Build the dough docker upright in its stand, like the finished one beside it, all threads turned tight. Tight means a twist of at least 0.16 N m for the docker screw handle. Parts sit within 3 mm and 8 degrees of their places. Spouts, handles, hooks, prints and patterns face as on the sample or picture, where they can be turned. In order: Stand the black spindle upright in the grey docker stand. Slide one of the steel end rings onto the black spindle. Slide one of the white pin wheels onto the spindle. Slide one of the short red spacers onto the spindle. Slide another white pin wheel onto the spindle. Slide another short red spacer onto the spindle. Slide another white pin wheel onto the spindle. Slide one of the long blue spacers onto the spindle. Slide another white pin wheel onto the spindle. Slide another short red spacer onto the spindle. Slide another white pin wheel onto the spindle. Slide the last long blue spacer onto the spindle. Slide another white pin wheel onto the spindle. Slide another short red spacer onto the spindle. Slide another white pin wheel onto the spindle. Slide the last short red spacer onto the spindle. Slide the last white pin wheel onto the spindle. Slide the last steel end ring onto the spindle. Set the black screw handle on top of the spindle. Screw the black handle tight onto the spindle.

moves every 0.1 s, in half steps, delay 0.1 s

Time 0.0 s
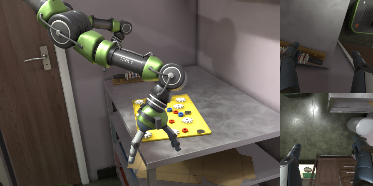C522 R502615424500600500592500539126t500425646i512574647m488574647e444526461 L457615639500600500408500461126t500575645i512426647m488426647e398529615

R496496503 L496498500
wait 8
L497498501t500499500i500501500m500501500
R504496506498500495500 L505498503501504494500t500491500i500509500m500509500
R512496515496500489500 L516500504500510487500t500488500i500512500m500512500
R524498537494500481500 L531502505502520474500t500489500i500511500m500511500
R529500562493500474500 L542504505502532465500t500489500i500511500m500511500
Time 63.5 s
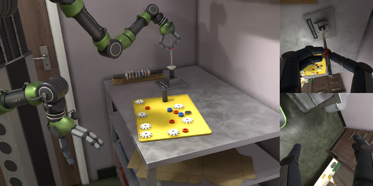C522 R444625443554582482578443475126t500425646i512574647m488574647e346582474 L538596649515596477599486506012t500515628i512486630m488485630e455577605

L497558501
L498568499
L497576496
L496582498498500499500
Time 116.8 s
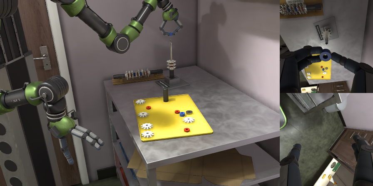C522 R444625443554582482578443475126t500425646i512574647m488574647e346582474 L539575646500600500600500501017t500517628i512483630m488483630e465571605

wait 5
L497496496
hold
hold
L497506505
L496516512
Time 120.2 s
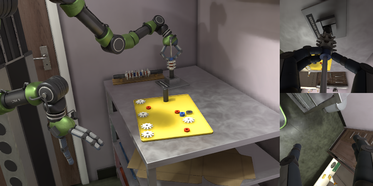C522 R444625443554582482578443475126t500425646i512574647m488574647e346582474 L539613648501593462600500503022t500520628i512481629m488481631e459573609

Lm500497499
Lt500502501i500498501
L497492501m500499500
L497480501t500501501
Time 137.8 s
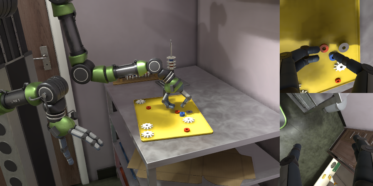C522 R444625443554582482578443474126t500425646i512574647m488574647e346582474 L535643551514599496594485469029t500524630i512477631m488477631e425594567

L496518503
L496526503
L497528501
L497526501
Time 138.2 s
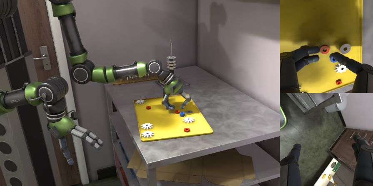C522 R444625443554582482578443474126t500425646i512574647m488574647e346582474 L535646551514599495594486469029t500524630i512477631m488477631e425594567

L497522501
L498514499
hold
hold
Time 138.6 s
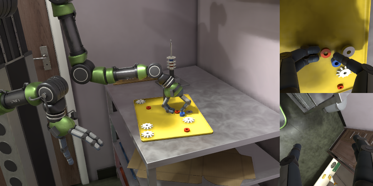C522 R444625443554582482578443474126t500425646i512574647m488574647e346582474 L535650551514599495594485469029t500524630i512478631m488477631e425594567

Lt500496500i500504500m500504500
Lt500491500i500507500m500508500
Lt500497499i500502500m500502500
L499502502t500495497i500504498m500504498
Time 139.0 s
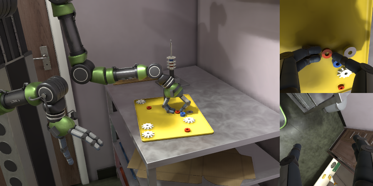C522 R444625443554582482578443474126t500425646i512574647m488574647e346582474 L535650551514599496594486469020t500519630i512482630m488482630e425594567

Lt500492495i500507497m500506497
hold
Lt500496499i500505499m500503500
Li500504499
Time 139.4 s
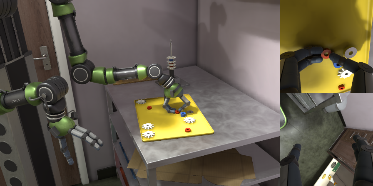C522 R444625443554582482578443474126t500425646i512574647m488574647e346582474 L535650551514599495594485469013t500515627i512484630m488485629e425594567

Lt500497499m500502500
Lt500496498i500505498m500503499
Lt500495498
Li500506498m500504499
Lt500494498
L498500499
L498498499
L498492499
L498484499
L500470504
L500454513
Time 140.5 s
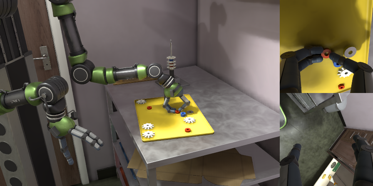C522 R444625443554582482578443474126t500425646i512574647m488574647e346582474 L535649551514599495594486469013t500515628i512485630m488486630e424594567

L500434531
L500414549
L499400569
L501394583500498500500
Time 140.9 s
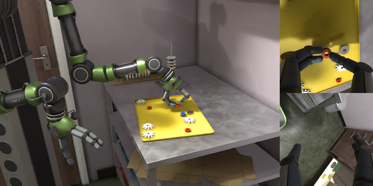C522 R444625443554582482578443474126t500425646i512574647m488574647e346582474 L535640555514599495594485469013t500515628i512485630m488486630e425594567

L500394594
L501396601
L502398606
L501402610
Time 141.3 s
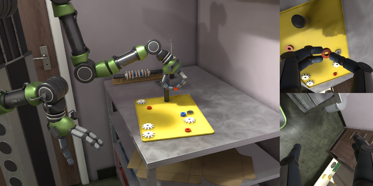C522 R444625443554582482578443474126t500425646i512574647m488574647e346582474 L535621571514599495594485470013t500515628i512485630m488486630e430594570

L501404613
L501408614500498500500
L501412614
L500414616
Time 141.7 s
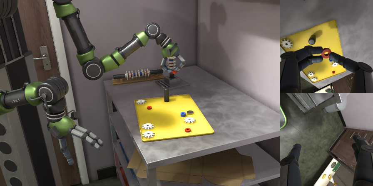C522 R444625443554582482578443474126t500425646i512574647m488574647e346582474 L536606589514599495594485470013t500515628i512485630m488486630e438591575

L501416619
L500418621502498501500
L501420623t500493496i500507497m500505498
L500422625
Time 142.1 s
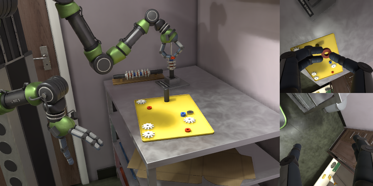C522 R444625443554582482578443474126t500425646i512574647m488574647e346582474 L536595606514599495594485471013t500515628i512485630m488486630e446588582

L500426625
L499428627
L500436625500498500500
L500446621
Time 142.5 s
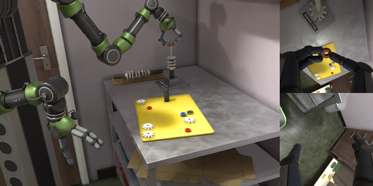C522 R444625443554582482578443475126t500425646i512574647m488574647e346582474 L537583626514599495595485471012t500515628i512485631m488486630e455581595

L499458605
L497470577
L498480548
L497490523
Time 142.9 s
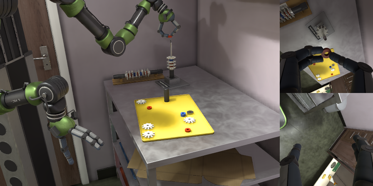C522 R444625443554582482578443475126t500425646i512574647m488574647e346582474 L537576644514599495595485472012t500515628i512485631m488486630e460574606

L498494508503500499500
hold
hold
hold
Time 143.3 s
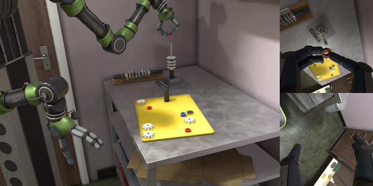C522 R444625443554582482578443475126t500425646i512574647m488574647e346582474 L537575647514599496595485472012t500515628i512485631m488486630e460573608

L504506506
L507514513
L507522513
L504524506
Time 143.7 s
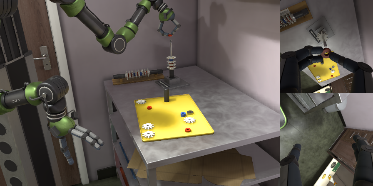C522 R444625443554582482578443475126t500425646i512574647m488574647e346582474 L538576648514599496595485472012t500515628i512485631m488486630e460572608

L499524502
L498522499
L498524499
L498526499
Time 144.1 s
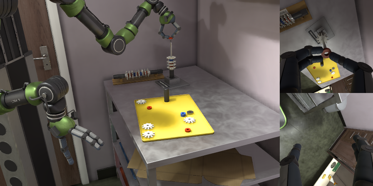C522 R444625443554582482578443475126t500425646i512574647m488574647e346582474 L538581649514599496595485472012t500515628i512485631m488486630e459574607

L498532499497500501500
L498538499493500501500
L498546499482500504500
L497550501471500508500
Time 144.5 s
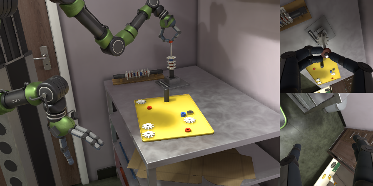C522 R444625443554582482578443475126t500425646i512574647m488574647e346582474 L539586649513599494595485472012t500515628i512485631m488486630e458574607

L497554501463500511500
L499554502459500511500
L499552502459500511500
L497550501463498511500
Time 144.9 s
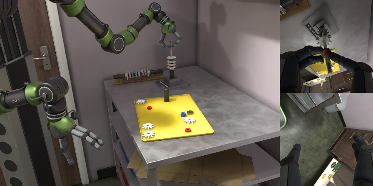C522 R444625443554582482578443475126t500425646i512574647m488574647e346582474 L539596649507596471596486476012t500515628i512485631m488486630e459571611

L497546501474498507500
L496542498485500504500
L498532499
L496526498t500495497i500505498m500503498
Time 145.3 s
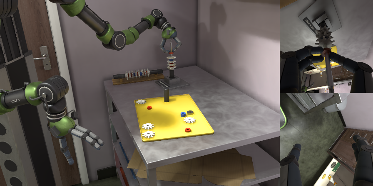C522 R444625443554582482578443475126t500425646i512574647m488574647e346582474 L539603649504592460596486478012t500515628i512485630m488486630e460569614

Lt500498499i500502499m500501499
L496510500t500501500i500499500m500499500
Lt500502500i500498500m500497500
Lt500504500i500496500m500496500
